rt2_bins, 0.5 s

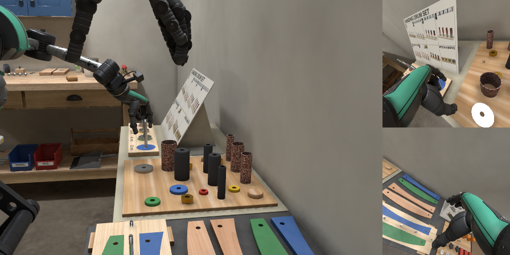R 417 -384 414, 0 0 -100, 100 0 0, 96, tips 15 -12 123, 21 106 124, 4 106 125, -13 107 122, -28 104 102. L 422 353 119, 15 -10 -98, -58 -81 -1, 43, tips 15 -7 124, 15 -86 125, 6 -44 74, -10 -40 66, -21 -39 59. Base. Camera 439 -808 445, 12 95 -27, 99 -12 1

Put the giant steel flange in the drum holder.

0 128 128 128 128 128 128 0 128 128 128 128 128 128 128 128 128 128 128 128 128 128 128 128 72 74 133 133 138 140 128 128 128 128 128 128 128 128 128 128 128 128 128 128 128 128 128 128
